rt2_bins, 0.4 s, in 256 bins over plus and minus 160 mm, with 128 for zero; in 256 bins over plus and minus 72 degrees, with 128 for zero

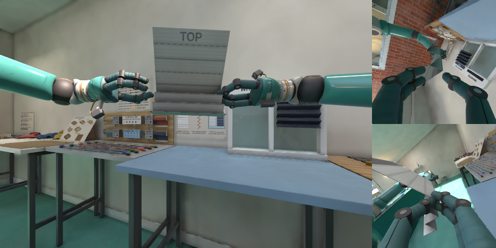R 582 -97 1065, 10 99 -3, 88 -10 -46, 0, tips 0 -3 143, 12 2 145, -12 2 145. L 571 111 1075, -6 -100 1, 94 -6 -33, 32, tips 0 25 145, 12 -24 146, -12 -24 147. Base. Head 0 0. Camera 186 0 983, 100 0 0, 0 -100 0

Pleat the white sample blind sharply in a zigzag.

0 129 128 128 128 128 128 255 128 128 128 128 128 128 128 128 128 129 130 143 129 100 138 190 128 128 128 128 128 128 128 128 128 128 128 128 128 128
